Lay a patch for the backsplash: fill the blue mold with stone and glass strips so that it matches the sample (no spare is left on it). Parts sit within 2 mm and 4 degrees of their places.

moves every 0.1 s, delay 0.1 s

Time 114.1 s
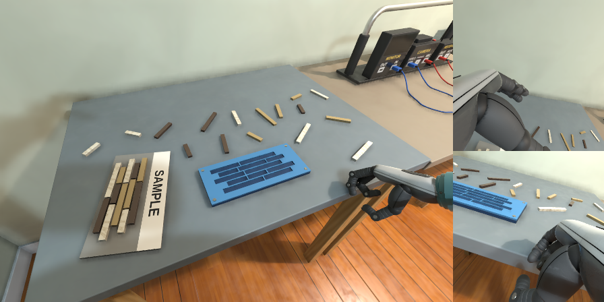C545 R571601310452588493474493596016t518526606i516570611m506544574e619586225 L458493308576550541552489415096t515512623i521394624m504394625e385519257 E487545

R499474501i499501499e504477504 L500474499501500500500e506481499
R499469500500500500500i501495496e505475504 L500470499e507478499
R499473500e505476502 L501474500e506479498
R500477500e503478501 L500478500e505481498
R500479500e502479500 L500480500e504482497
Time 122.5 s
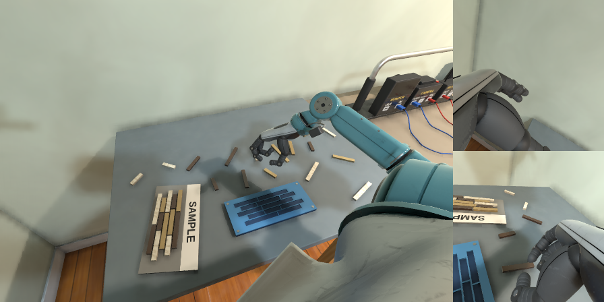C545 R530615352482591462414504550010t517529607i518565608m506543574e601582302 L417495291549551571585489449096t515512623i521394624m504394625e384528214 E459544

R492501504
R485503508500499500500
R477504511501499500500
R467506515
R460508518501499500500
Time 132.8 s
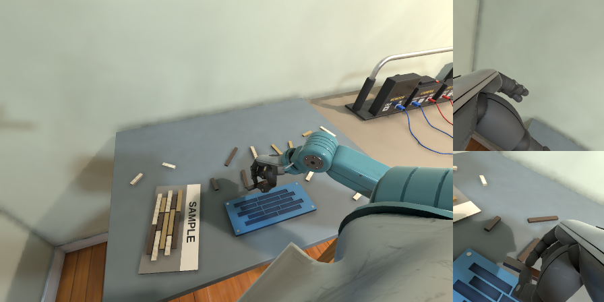C545 R528626337471593477467513593002t518535606i518557608m506545563e608584277 L417495291549550571585489449096t515512623i521394624m504394625e384528214 E459544

R539509476497506498500
R532511480497505498500
R524512486498504498500e501495470
R515511491e496503477
R507508496e493508485
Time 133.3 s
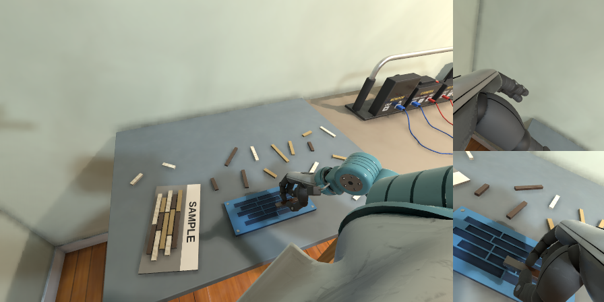C545 R545631327472593476476518595002t518535606i518557608m506545563e611580258 L417495291549550571585489449096t515512623i521394624m504394625e384528214 E459544

R502504499e495507493
hold
R500501500
R500500500
hold
R500502500
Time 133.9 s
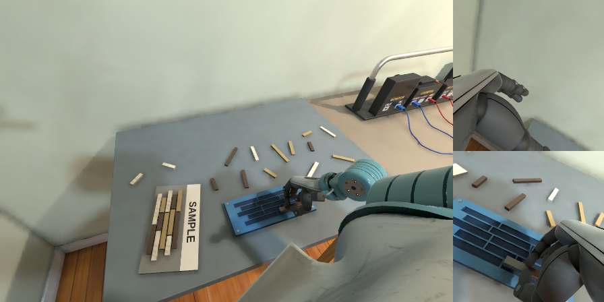C545 R546633326472593475476518595002t518535606i518557608m506545563e609582256 L417495291549551571585489449096t515512623i521394624m504394625e384528214 E459544

R500506499500498499500
R500507499500497499500
R500505500
R500504500
R500503500
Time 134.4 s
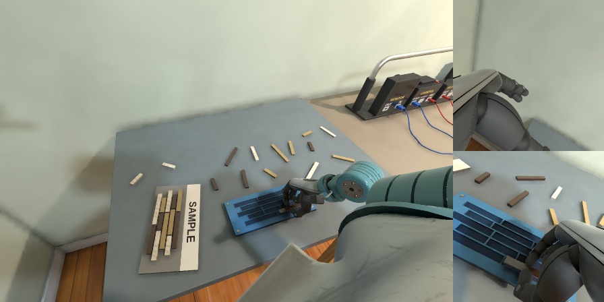C545 R546635326474593475473518595002t518535606i518557608m506545563e609582257 L417495291549551571585489449096t515512623i521394624m504394625e384528214 E459544

R499502500
hold
R498501501
R497501501
hold
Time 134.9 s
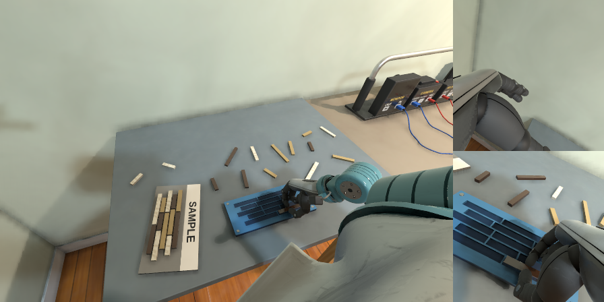C545 R545636326474593475474518595002t517534606i518557608m506545563e609583258 L417495291549551571585489449096t515512623i521394624m504394625e384528214 E459544

hold
Rt501503499i501497499
Rt500501500i500500501
Rt500499500i500501500
Rt500498500i500502500
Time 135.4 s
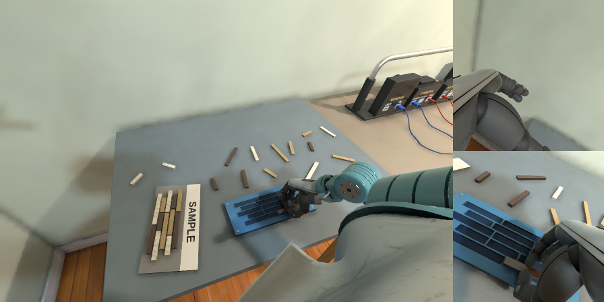C545 R545636326474593475474518595003t517533607i519557608m506545563e609583258 L417495291549551571585489449096t515512623i521394624m504394625e384528214 E459544

Rt500497500i499503500
Rt500497500i499504500
Ri499504501
Rt500501500i499504501
Rt500501500i499504501
hold
Ri499504501
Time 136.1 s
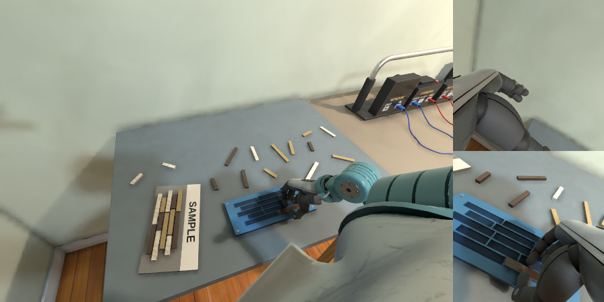C545 R545636326474593475473518595007t517531607i518561607m506545563e609583258 L417495291549550571585489449096t515512623i521394624m504394625e384528214 E459544

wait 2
R501496502t500498500i499508502m500499504
R502492504500499500500i499509502m500498507
R507487510501496500500i499505501m500499509
R514484518502492501500i500499499e506493513
R522484528502488502500i500497499m500501504e505495519
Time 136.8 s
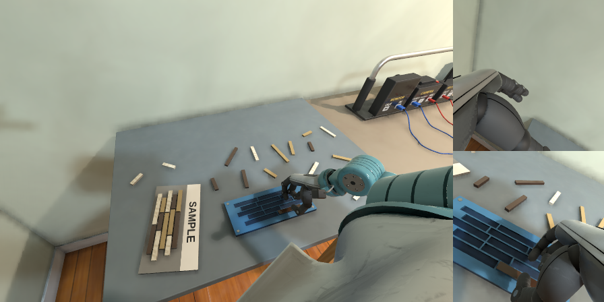C545 R548631330475593475468517593012t517529607i517568609m506543571e611580261 L417495291549550571585489449096t515512623i521394624m504394625e384528214 E459544

R527487536502484503500m500500503e506493527
R530491540503482504500i500498500m500500502
R531495541504482504500
R532498541503482504500
R531500540503482504500
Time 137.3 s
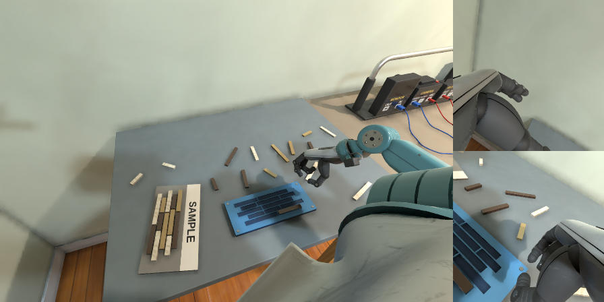C545 R564627350477593472440509579010t517529607i517565608m506543574e613576278 L417495291549550571585489449096t515512623i521394624m504394625e384528214 E459544

R528503537503483504500
R525506533502484503500
R520507526502487502500
R514508518502491502500
R508508509501495501500
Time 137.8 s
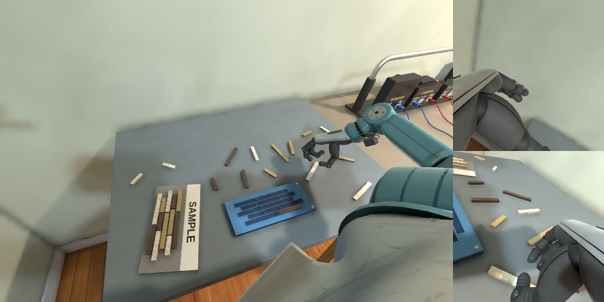C545 R575629365478593469421502562010t517529607i517565608m506543574e607575298 L417495291549551571585489449096t515512623i521394624m504394625e384528214 E459544

R503506503
hold
R500501499
hold
hold
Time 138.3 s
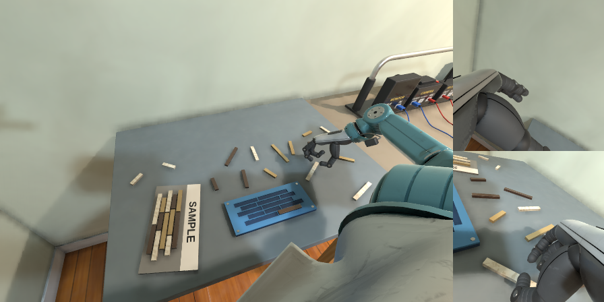C545 R576631366479593469420502560010t517529607i517565608m506543574e607575299 L417495291549551571585489449096t515512623i521394624m504394625e384528214 E459544

R498505498500501500500
R496510496500502500500t500502500i500498500
R496513494500503500500t500501499i500497499
R496513494500503500500t500501500i500498500
R496512495t500501499i500498499
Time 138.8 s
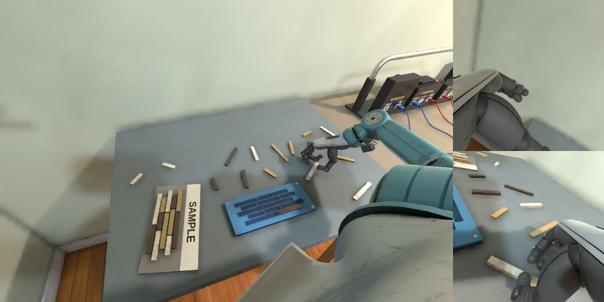C545 R575636364478593470422502563008t517530606i518563608m506543574e606578296 L417495291549551571585489449096t515512623i521394624m504394625e384528214 E459544

R497509496t501503499i501496499m500500498
R498506497t500501500i500500499m500501500
R498503498i500501500m500500501
Rt500499501
hold
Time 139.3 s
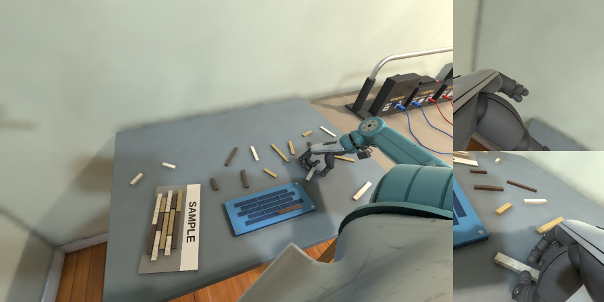C545 R573638363477593470423502563007t518531607i518563607m506543574e606579295 L417495291549551571585489449096t515512623i521394624m504394625e384528214 E459544

Rt500502500i500498500
Rt500505500i500496501
Ri500496501
Ri501495500
Rt500497500i500499500
Rt500499498i500498498m500500499
Rt500502497i500496497m500500497
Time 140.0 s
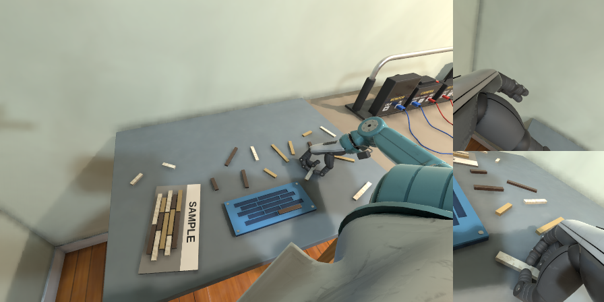C545 R573638363477593470423502563002t518534607i518559608m506543574e606579295 L417495291549551571585489449096t515512623i521394624m504394625e384528214 E459544

Rt500505498i501495497
Rm500500497
R500497500i501495498m500500497
R499493500500501500500i501494498m500500497
R494486498500502499500t501505498m500500497
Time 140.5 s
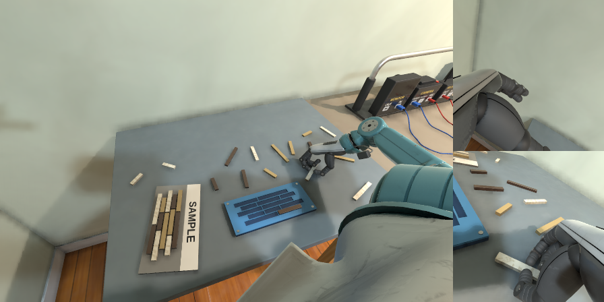C545 R573638363477593470423502564001t518535606i518558608m506543570e606579295 L417495291549551571585489449096t515512623i521394624m504394625e384528214 E459544

R488481494499505499500i501494497m500500497e510491488
R478479488499509498500
R469481482498512498500t500506498m500500497
R463485476498514497500
R462490473498515497500
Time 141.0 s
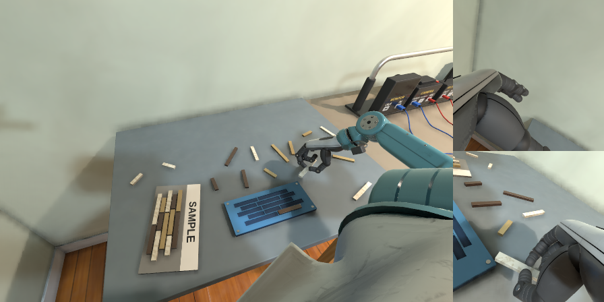C545 R563628357477593472433506574001t518535606i518557608m507543565e612576285 L417495291549551571585489449096t515512623i521394624m504394625e384528214 E459544

R462494470497515498500m500501498
R463497468497514498500
R464499466497513498500
R465501465497513499500
R467504464497512499500
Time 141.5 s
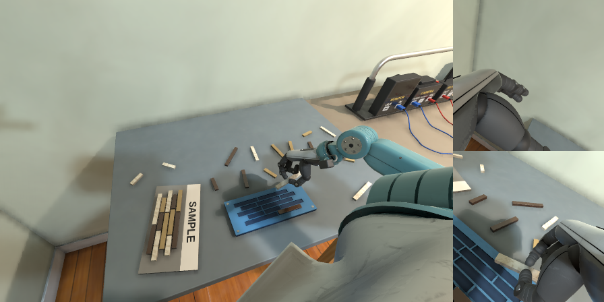C545 R543626340475593474454512588001t517535607i518557608m507544563e613577275 L417495291549551571585489449096t515512623i521394624m504394625e384528214 E459544

R468505464497512499500
R471507466497511499500
R475508471498509499500
R485506482499505499500
R495502494499502500500
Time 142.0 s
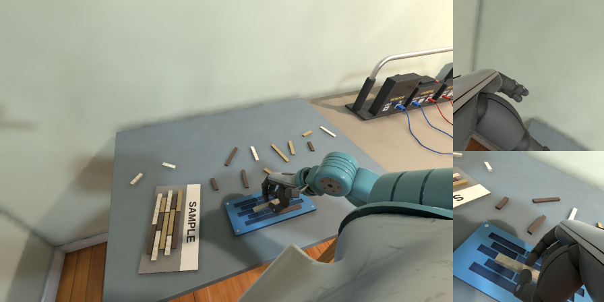C545 R528629323472593475472517594001t517535607i518557608m507544563e607587268 L417495291549551571585489449096t515512623i521394624m504394625e384528214 E459544

hold
hold
R500500500
hold
hold
R500501500e499499499 L500497500e502500505
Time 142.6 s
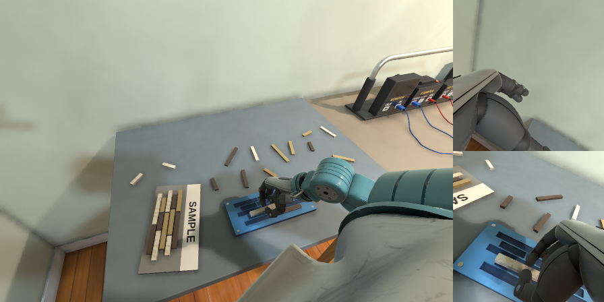C545 R527630323471592475473517595001t517535607i518557608m507544563e607587268 L417495291549551571585489449096t515512623i521394624m504394625e384528214 E459544

Re498496498 L501492499e504498509
Re498493497 L501487499e505495510
R501500500e498491497 L501488500e505494509
R500499500e498493498 L500491501e505496509
R500499500e499496499 L499496501e504501509
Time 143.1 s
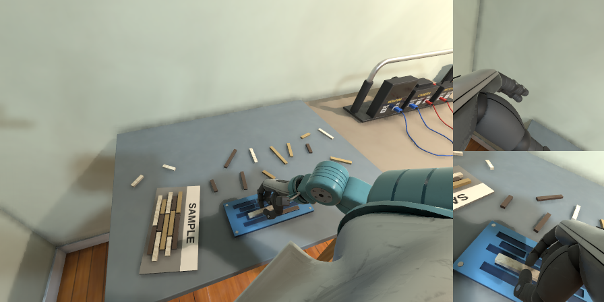C545 R527634324471592474473518595001t517535607i518557608m507544563e605588268 L416495292549550571585489449096t515512623i521394624m504394625e386530220 E459544

hold
hold
L500500500
R500500500
hold
R497503497500501499500
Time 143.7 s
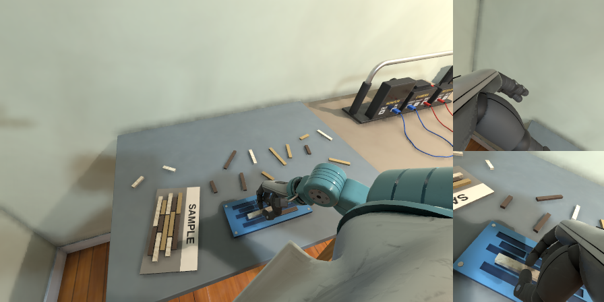C545 R526635324471592475473518595001t517535607i518557608m507544563e605589268 L416495293549551571585489449096t515512623i521394624m504394625e386532221 E459544

R495506493500502499500
R494507491500503499500
R494506491
R496504495500501499500
hold
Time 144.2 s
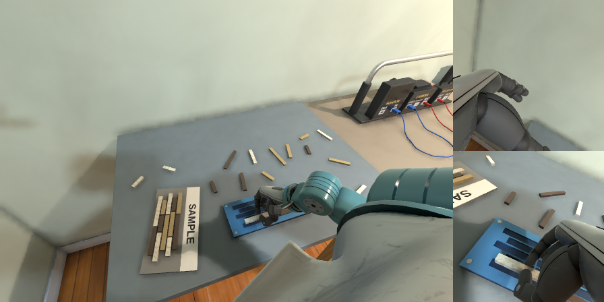C545 R524638321472593475476518595001t517535607i518557608m507544563e602592265 L416495293549551571585489449096t515512623i521394624m504394625e386532221 E459544

hold
hold
R499503499500500501500
R499506498500499501500
R500506499
R500505500
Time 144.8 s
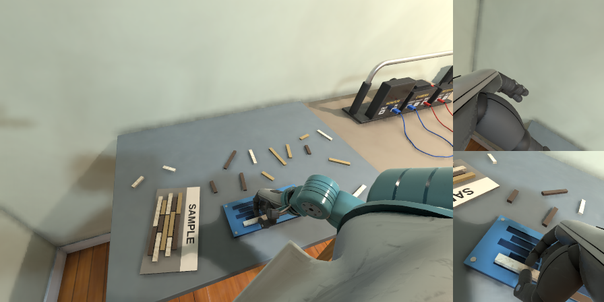C545 R523640320472593475475518595001t517535607i518557608m507544563e602593264 L416495293549551571585489449096t515512623i521394624m504394625e386532221 E459544

R500504500
R500503500
R499502500
R499501501
R498501501
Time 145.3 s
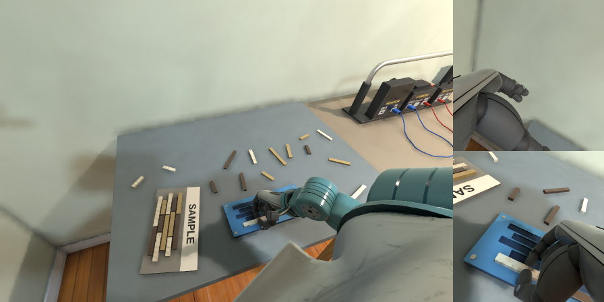C545 R523641320472593475475518595001t517535607i518557608m507544563e601593264 L416495293549551571585489449096t515512623i521394624m504394625e386532221 E459544

R498500501
hold
Rt501505498i501496498m500501500
Rt500502499i500499499m500501500
Rt500499500i500501500m500499500
Rt500498500i500502500m500499500
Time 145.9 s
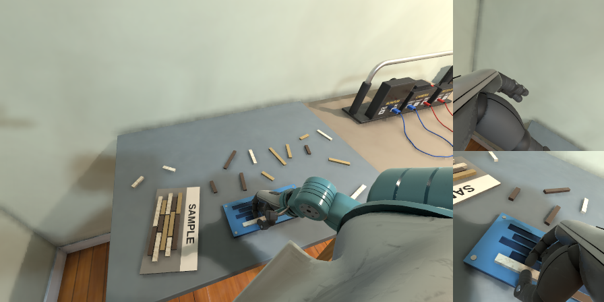C545 R523641321472593475475518595002t517534607i518557608m506545563e601593264 L416495293549551571585489449096t515512623i521394624m504394625e386532221 E459544

Rt500497500i499503500
Rt500497500i499503500
Ri499503500
Rt501500500
Rt500501500i499503500
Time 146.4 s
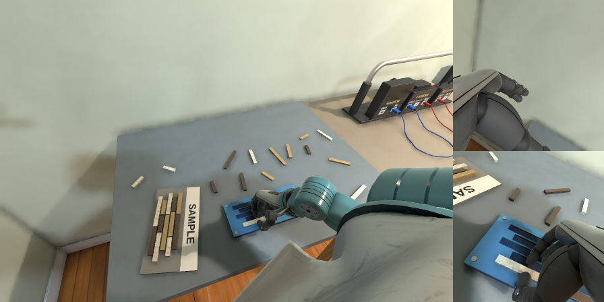C545 R523641321472593475475518595006t517532607i518561608m507544563e601593264 L416495293549551571585489449096t515512623i521394624m504394625e386532221 E459544

Ri500502501
hold
Ri500502501
hold
Rt500498500i499504501m500500501
R501497502t501497500i499506500m500499505
R503493504500501500500i499507500m500499507
R509488511500504500500t500499500i499503500m500499507
R516486518501507499500i500499500m500500506
R525487527502511499500m500501504
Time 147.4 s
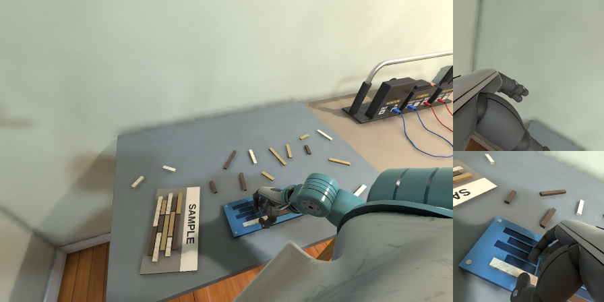C545 R525637324471593477479517596011t517529607i517567608m507543571e602592266 L416495293549551571585489449096t515512623i521394624m504394625e386532221 E459544

R532489534503513499500i500498500
R536491538503515499500
R537492539503515499500
R537494540503515499500
R537496540504516499500e500500509
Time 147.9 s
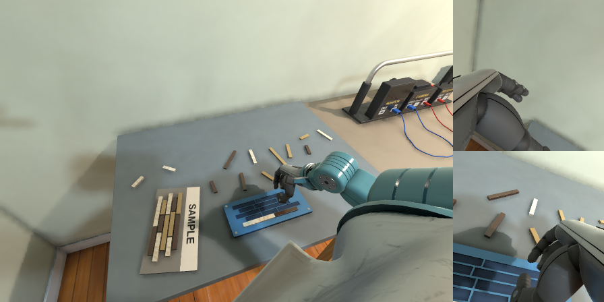C545 R543632343468594489504513599011t517529607i517565608m507544574e604590267 L416495293549550571585489449096t515512623i521394624m504394625e386532221 E459544

R537497540504516499500
R538497540504516499500
R538498539503516500500
R537499539503516500500
R537500539503516500500
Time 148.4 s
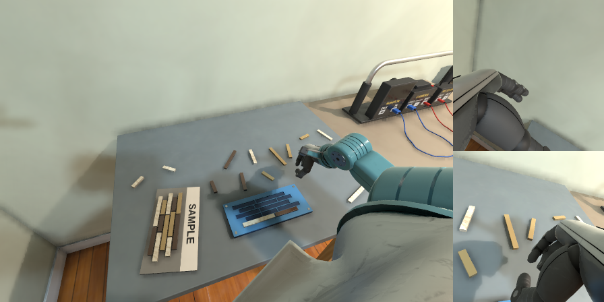C545 R563631364467594503532508594011t517529607i517565608m507544574e602592274 L416495293549551571585489449096t515512623i521394624m504394625e386532221 E459544

R538501540504517500500
R538501540504517500500e494501523
R537501539503516500500
R537502539503516500500
R537503539503517500500
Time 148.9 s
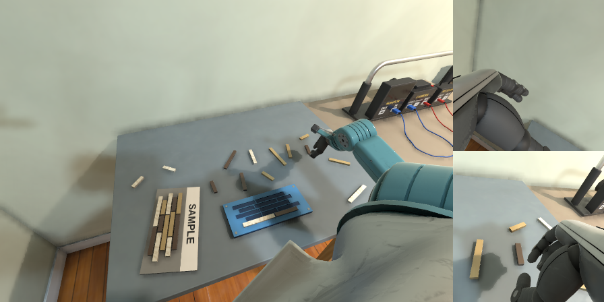C545 R583631385469594517558504581011t517529607i517565608m507544574e599592287 L416495293549551571585489449096t515512623i521394624m504394625e386532221 E459544

R537504540503517500500
R536504540503516500500
R534505538503515500500
R531506534502514501500
R524507528502512501500
